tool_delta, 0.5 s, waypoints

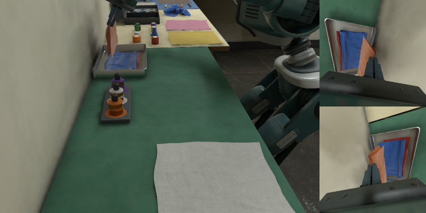R -184 258 1397, -42 89 -20, 90 44 5, 2. L -177 258 1192, -44 89 15, -90 -44 -4, 2. Base. Camera 449, -1 45 89, 100 1 0

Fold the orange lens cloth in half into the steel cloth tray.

R503482531504500500498 L509518530496499500498 B500500500
